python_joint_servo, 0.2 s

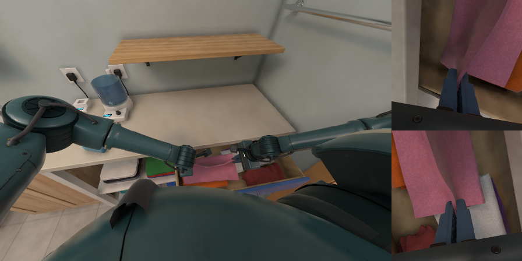R joints 74 82 -122 128 -146 39 -7, 319 -300 851, 35 16 -92, 93 -21 31, 3. L joints 88 -7 -126 98 -125 61 19, 380 -81 859, 39 -8 -92, -89 22 -40, 3. Torso joints 472. Base. Head -20 49. Camera 103 -27 1397, 62 -23 -75, -34 -94 0
right.servo_j([1.290, 1.423, -2.126, 2.239, -2.548, 0.680, -0.128])
right.gripper.move(0.003)
left.servo_j([1.532, -0.121, -2.195, 1.702, -2.181, 1.058, 0.327])
left.gripper.move(0.003)
torso.move(0.472)
base.move(0.000, 0.000, 0.000)
head.move(-0.350, 0.849)

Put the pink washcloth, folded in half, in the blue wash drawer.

right.servo_j([1.207, 1.412, -2.105, 2.253, -2.671, 0.695, -0.030])
right.gripper.move(0.001)
left.servo_j([1.507, -0.131, -2.222, 1.731, -2.256, 1.080, 0.398])
left.gripper.move(0.001)
